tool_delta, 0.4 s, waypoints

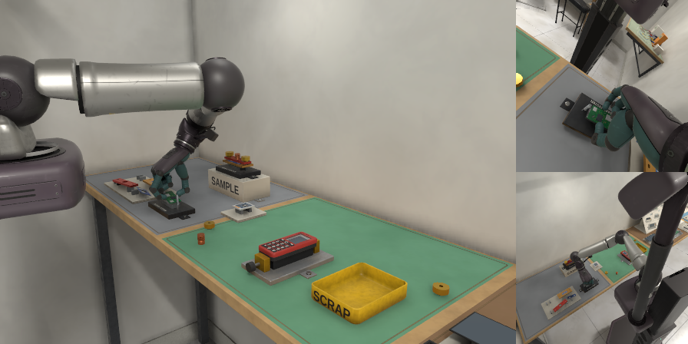R -233 348 1065, 3 100 -3, -81 1 -59, 16, tips 17 25 107, 17 67 108, 6 45 63, -10 43 56, -22 42 51. Base. Camera 379, 0 25 97, 100 1 0

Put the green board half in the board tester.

R499500506500500500485t501505497i501494497m500500500r500500500l500500500
